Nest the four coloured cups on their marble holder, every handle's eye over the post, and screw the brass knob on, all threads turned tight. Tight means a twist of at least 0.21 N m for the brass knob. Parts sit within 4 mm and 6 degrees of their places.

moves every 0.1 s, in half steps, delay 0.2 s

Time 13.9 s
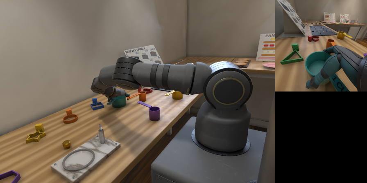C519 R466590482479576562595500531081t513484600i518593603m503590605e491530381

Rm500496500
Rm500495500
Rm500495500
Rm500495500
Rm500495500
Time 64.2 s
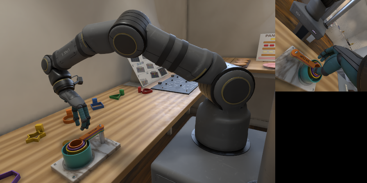C519 R449567374498599488568493427031t512517605i520562606m505561605e496502360

R470490523469572521500
R470490523471572525500
R470490523474570528500
R471490521479570531500
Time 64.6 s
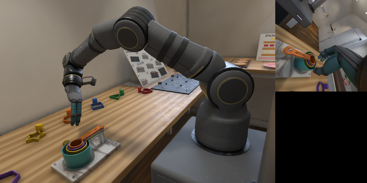C519 R444565377483595475539483409031t512517605i520561605m505561605e499500367

R471490518483570532500
R469490517486570535500
R471492515491568536500
R472492517496564535500e537464481
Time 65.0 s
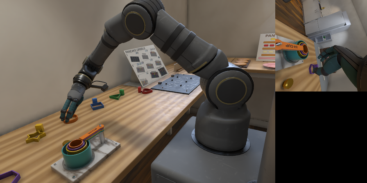C519 R437563381453585477499473404031t512517605i520561605m505561605e505493369

R475494513500558530500
R479494511502550527500
R483496509504540521500
R487496508505532516500
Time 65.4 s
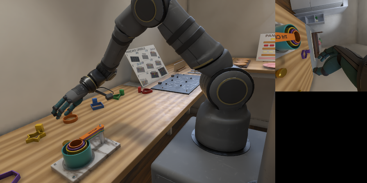C519 R432562384432573496470467410031t512517605i520561605m505561605e511486367

R492498504504520511500
R496498502
hold
hold
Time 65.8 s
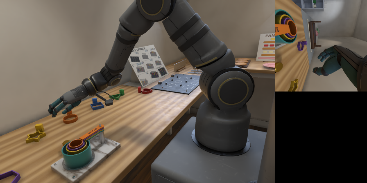C519 R429561385426567510458466416031t512517605i520561605m505561605e514484364

hold
B496500500
B484498501
B470496502
B462495503
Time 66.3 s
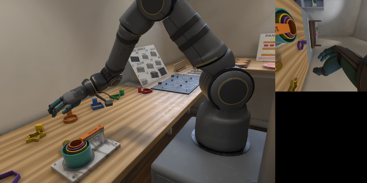C519 R429561385426566511457466416031t512517605i520561605m505561605e515483364

B465496503
B479498502
hold
hold
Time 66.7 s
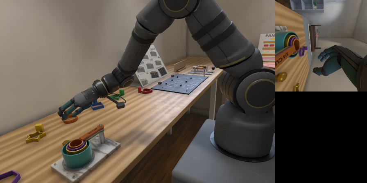C519 R442561377426566510458466416031t512517605i520561605m505561605e527483357

hold
hold
hold
hold
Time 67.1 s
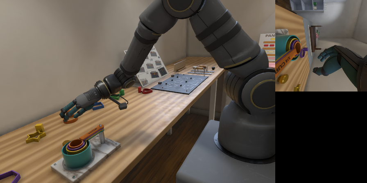C519 R442561376426566510458466416031t512517605i520561605m505561605e528483356

R499500502500502500500
R496500502498512496500t500495500i500505500m500505500
R492502504496526489500
R488504506492544484500
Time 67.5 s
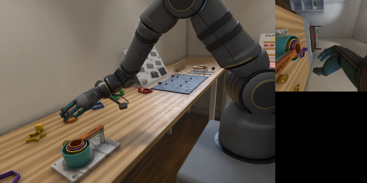C519 R442561376426566511458466416031t512517605i520561605m505561605e528483356

R482504507490558480500i500502500m500502500
R480506510487568478500
R477506510484572475500
R476506512480574477500
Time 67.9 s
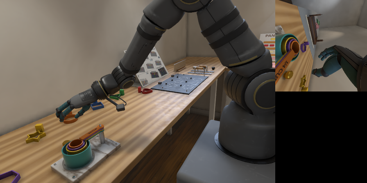C519 R440562378437573525435468431041t512513605i520566605m505566605e531481353

R476506512477574477500
R476508515476576479500
R476508515475574481500
R476510515472574484500
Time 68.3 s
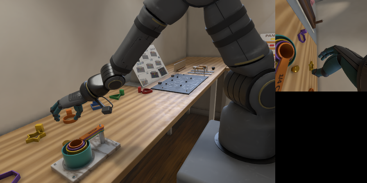C519 R437563380458583537411471464041t512513605i520567606m505567605e533480349

R475508516470574487500
R475508516468574489500
R474506518469574491500
R475508519468574496500e453548476
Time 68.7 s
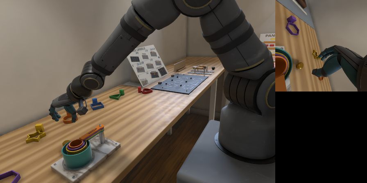C519 R434566383486593534403481515041t512513605i520567606m505567605e528484341

R477508520467572497500e454548490
R479508521468570503500e456546502
R481512521469566504500
R485526516474556505500
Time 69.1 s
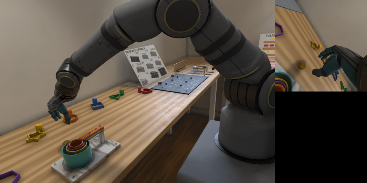C519 R430568385501599517418491557041t512513605i520567606m505567605e520491336

R489540514479544504500
R493550510486528505500
R496548505
R499534502
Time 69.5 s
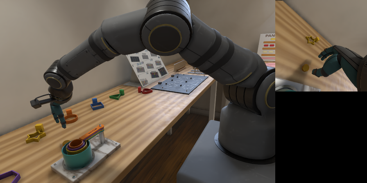C519 R428572387501600502440499580041t512513605i520567606m505567606e514499337

hold
hold
hold
hold
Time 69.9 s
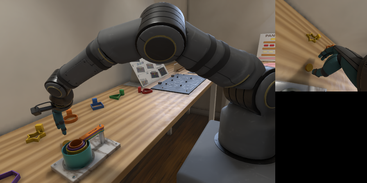C519 R427578387500600500443500582041t512513605i520567606m505567605e511503337

R502514504
R502532504
R504548505
R502554504
R503552502
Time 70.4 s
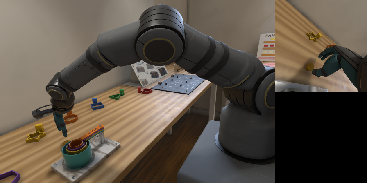C519 R427581387500600500443500582041t512513605i520567606m505567606e511504337

R502546501
R502538501
R500530503
R500518503
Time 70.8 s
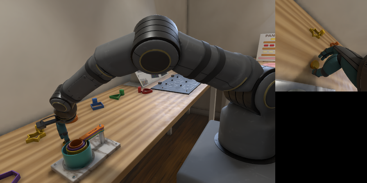C519 R427590387500600500443500582041t512513605i520567606m505567605e508508337

hold
hold
R502500501
hold
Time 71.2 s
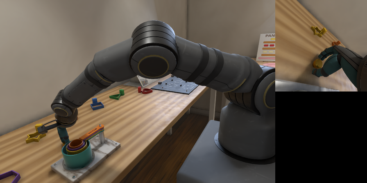C519 R427593388500600500443500582041t512513605i520567606m505567605e507510337

hold
Rt501506500i500495500m500495500
hold
Rt500506500i500495500m500495500
Rt500505500i500494500m500494500
Rt500505500i500494500m500494500
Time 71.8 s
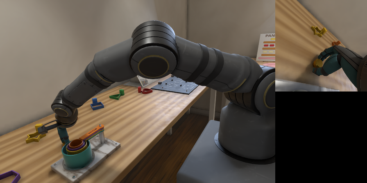C519 R427593388500600500443500582033t513517605i520562606m505562605e507510337

Rt500500499i500494500m500494500
Rt500502499i500498499m500499499
Rt501508498i500497499m500498498
Rt501514497i499497499m500497498
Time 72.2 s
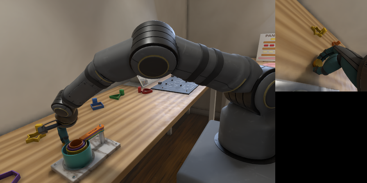C519 R427593388500600500443500582026t513518605i520557606m505557606e507510337

Rt501514497i499495499m500495499
R502488501m500494498
R502470501i499494498
R502444501
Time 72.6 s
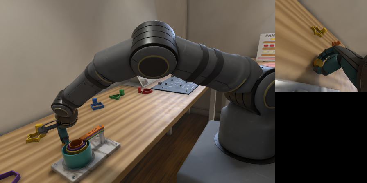C519 R427593388500600500443500582024t513521604i520558605m505558605e507510337

R500416503
R502394501500498500500
R503378502500496500500
R512386501500482500500
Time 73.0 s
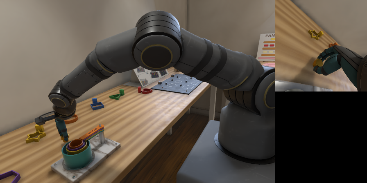C519 R427584388500600500443500582024t513521604i520558605m506558605e509506337

R523410503500462500500
R532442504498446499500
R538470503498436499500
R539484502498432499500
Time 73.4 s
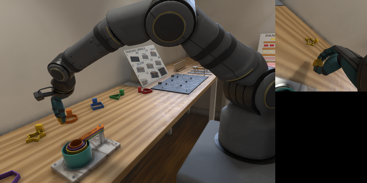C519 R429566388500600500433500574024t513521604i520558605m506558605e516495340

R538492499500430500500
R538492499500430500500
R537492501499430502500
R537492501499430502500
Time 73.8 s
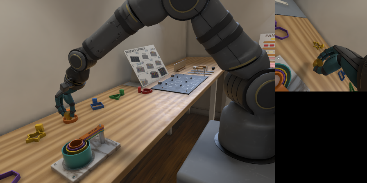C519 R436564387501600500410501543024t513521604i520558605m506558605e526485351

R537492501499428502500
R537494501498428499500
R537494501497428500500
R537496501497430500500
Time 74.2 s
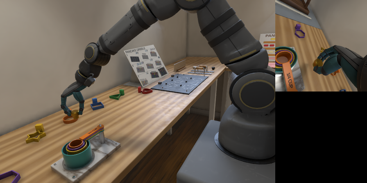C519 R442562387500600501400500503024t513521604i520558605m506558605e534481364

R537498501497430500500
R539500502497430500500e502514537
R539502502497430500500
R539502502497430500500
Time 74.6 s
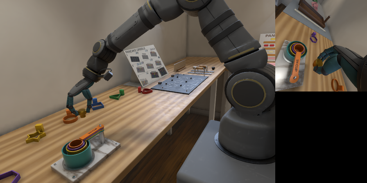C519 R448562387500600501407500462024t513521604i520558605m506558605e538482373

R538500499498430499500
R537500501498432499500
R534500501498436499500
R532504501498442499500
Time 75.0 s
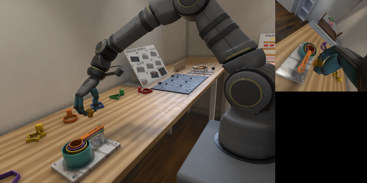C519 R455562387499600501430500428024t513521604i520558605m506558605e538485378

R527512501498450499500
R520522500500462500500
R513532500500478500500
R507530500500490500500
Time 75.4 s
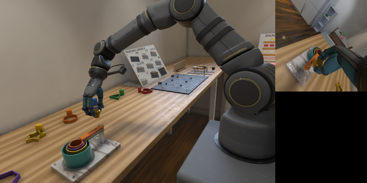C519 R460563387500600500458500409024t513521604i520558605m506558605e536488382

hold
hold
hold
hold
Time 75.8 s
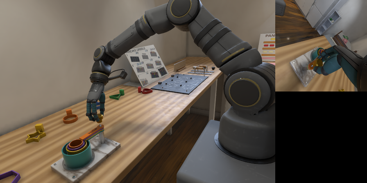C519 R461568387499600500464500407024t513521604i520558605m506558605e534491384

R500502500
R502506501
R502510501
R502510501
R500510500
R500510500
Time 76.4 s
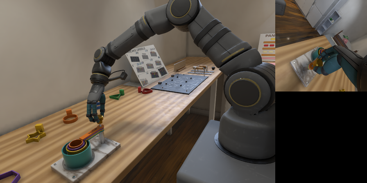C519 R461569387500600500464500407024t513521604i520558605m506558605e534491384

R500510500
R500508500
hold
R502502501
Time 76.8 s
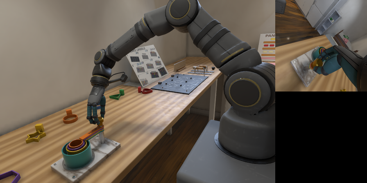C519 R461571387500600500464500407024t513521604i520558605m506558605e534492385

hold
hold
R500498500500506500500t500516496i500492499m499493498
R500496500501512498500t500517495i500492498
R500496500501526498500m500492498
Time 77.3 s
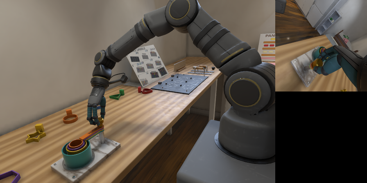C519 R461571387499600500464500407024t513521604i520557605m505558605e533492385

R500496500500538500500t501517495
R500496500500558500500
R500496500500576500500
R500496500500598500500
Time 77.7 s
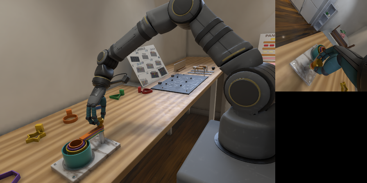C519 R461571387500600500449500414023t511521604i521557605m506557605e535490383

R500498500500614500500t504517495m499492497
R500498500500624500500
R502498501500626500500
R502498501502614501500
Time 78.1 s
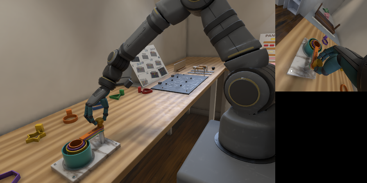C519 R461571387501600500411501455023t512521604i521556605m505557605e542482377

R502498501502598501500
R500498500502580501500
R500498500500568503500
R500498500500562500500e478502420
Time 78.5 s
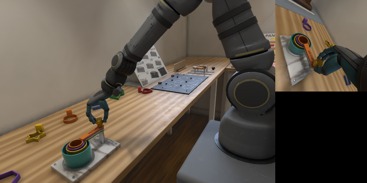C519 R461571387501600500402501518023t512522604i521557605m505557605e545476364

R499498502500560500500i498491498
R499498502501564498500
R499498502503582500500e458530387
R499496502503604500500
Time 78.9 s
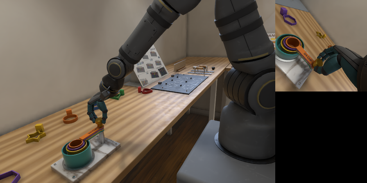C519 R461571387500600498415501553023t512522604i521557605m505557605e541476351

R499496502506620499500
R499494502506628499500
R499494502504630498500
R499496502503630500500
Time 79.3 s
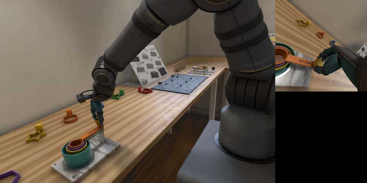C519 R461571387500600498459501591023t513522604i521557605m505557605e533482332

R499496502503630500500
R499496502501630498500
R500496503501632498500
R500496503500630497500
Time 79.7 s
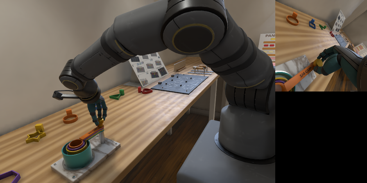C519 R461571387499600500533501594023t512521604i521557605m505557605e521497322

R500496503500618497500
R502496501498602499500
R502496501498570499500
hold
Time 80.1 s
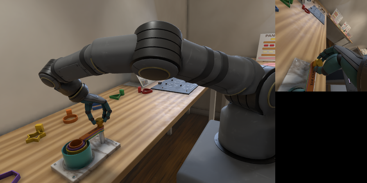C519 R461571387499600500588500548023t512522604i521557605m505557605e508510332

hold
hold
Rt504517495
hold
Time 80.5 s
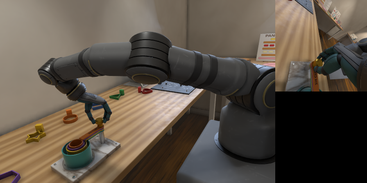C519 R461571387500600500596500527023t512522604i521557605m505557605e505514340

R502496501500498500500t502510498i499495499m500496499
R500496503500492500500t500501500i500499500m500499500
R500496503500484500500t499499500i500501500m500501500
R500498503500470500500t500499500i500501500m500502500
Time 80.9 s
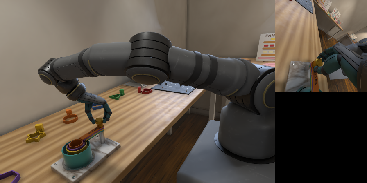C519 R461571387500600500596500528024t513521604i521557605m505557605e505514340

R502498501500454500500t500498500i500502500m500502500
R502500501500434500500t500498500i500503500m500502500e526474442
R502498501500414500500t500497500m500503500
R502498501500394500500m500502500
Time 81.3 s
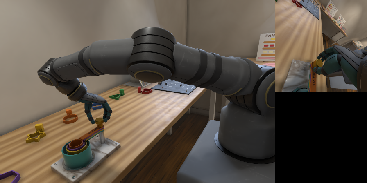C519 R461571387500600500589500545028t512519605i521560606m504560606e506512337

R502498501502380501500m501501500
R503500500503372500500i499501500
R503500500503370500500
R502500501501370498500
